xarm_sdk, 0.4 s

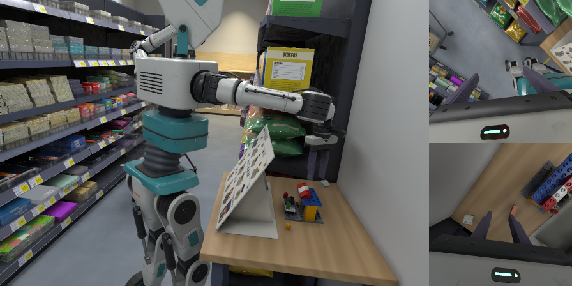R 440 -430 84, -2 -3 -100, -96 26 1, 50. L 270 280 410, 0 0 -100, 0 -100 0, 128. Base. Camera -581 -958 520, 63 72 -29, 76 -65 5
right.set_servo_cartesian([440.5, -429.8, 84.0, 179.6, -2.1, -105.3])
right.set_gripper_position(329)
left.set_servo_cartesian([270.0, 279.5, 409.5, 179.9, 0.2, 0.1])
left.set_gripper_position(850)
base.move(0.0, 0.0, 0.0)

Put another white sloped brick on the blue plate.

right.set_servo_cartesian([488.8, -423.2, 70.8, 180.2, -2.6, -70.1])
left.set_servo_cartesian([269.7, 279.3, 409.1, 179.9, 0.2, 0.1])
base.move(-0.2, 0.0, 0.0)
